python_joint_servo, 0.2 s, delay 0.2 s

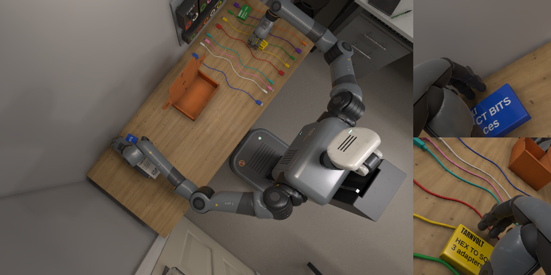R joints 24 61 -13 75 99 -91 -83, 528 -430 844, 0 0 -100, 8 100 0, 76, tips 17 0 123, 28 93 125, 6 93 124, -17 93 121. L joints 51 47 -45 52 54 -48 23, 753 423 848, 0 0 -100, -99 -15 0, 80, tips 16 2 123, 28 -95 125, 6 -95 124, -17 -95 121. Torso joints 638. Base. Camera 394 239 2068, 5 -7 -100, -81 -59 0
right.servo_j([0.421, 1.056, -0.232, 1.308, 1.726, -1.581, -1.457])
right.gripper.move(0.076)
right.move_thumb(0.017, 0.000, 0.123)
right.move_index(0.028, 0.093, 0.125)
right.move_middle(0.006, 0.093, 0.124)
right.move_ring(-0.017, 0.093, 0.121)
left.servo_j([0.882, 0.826, -0.780, 0.915, 0.939, -0.838, 0.404])
left.gripper.move(0.080)
left.move_thumb(0.016, 0.002, 0.123)
left.move_index(0.028, -0.095, 0.125)
left.move_middle(0.006, -0.095, 0.124)
left.move_ring(-0.017, -0.095, 0.121)
torso.move(0.638)
base.move(0.000, 0.000, 0.000)

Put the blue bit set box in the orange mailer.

right.servo_j([0.425, 1.035, -0.247, 1.275, 1.710, -1.568, -1.483])
right.move_ring(-0.017, 0.094, 0.121)
left.servo_j([0.885, 0.792, -0.790, 0.857, 0.936, -0.803, 0.389])
